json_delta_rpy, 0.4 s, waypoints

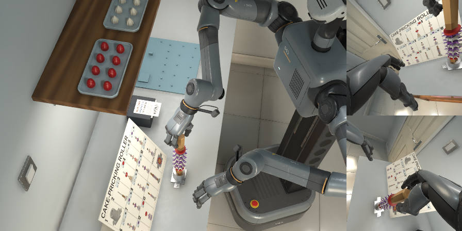R 585 93 1116, -7 -4 -100, 90 42 -8, 42, tips 16 18 123, 26 76 125, 6 76 124, -13 41 67. L 530 300 1049, 1 0 -100, -100 0 -1, 96, tips 17 13 122, 29 -106 123, 6 -107 125, -18 -107 121. Base. Camera 841 835 2437, -16 -53 -83, -96 28 1

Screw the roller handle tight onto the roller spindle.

{"right": {"position": {"x": 1.6, "y": -0.4, "z": -0.2}, "rotation": {"roll": 0.1, "pitch": 0.4, "yaw": 30.3}, "thumb": {"thumb_x": 0.2, "thumb_y": -0.9, "thumb_z": 0.0}, "index": {"index_x": 0.3, "index_y": 0.9, "index_z": 0.0}, "middle": {"middle_x": 0.0, "middle_y": -0.3, "middle_z": -0.1}, "ring": {"ring_x": -0.2, "ring_y": 0.0, "ring_z": 0.1}}, "left": {"position": {"x": 0.2, "y": 0.4, "z": 0.1}}}
